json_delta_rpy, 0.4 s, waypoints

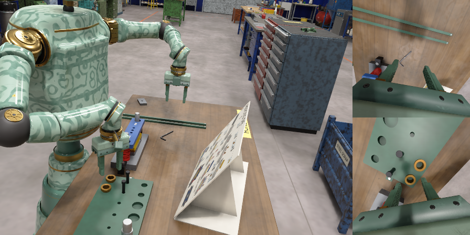R 334 -209 67, -1 -1 -100, -52 -86 2, 52. L 382 269 164, 1 -1 -100, 97 25 0, 66. Base. Camera 786 -957 663, -28 87 -42, 94 34 9

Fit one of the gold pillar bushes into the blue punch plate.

{"right": {"position": {"x": -1.2, "y": 4.6, "z": -34.4}, "rotation": {"roll": 0.5, "pitch": -0.6, "yaw": -0.1}}, "left": {"position": {"x": 0.0, "y": 0.3, "z": 0.0}}}
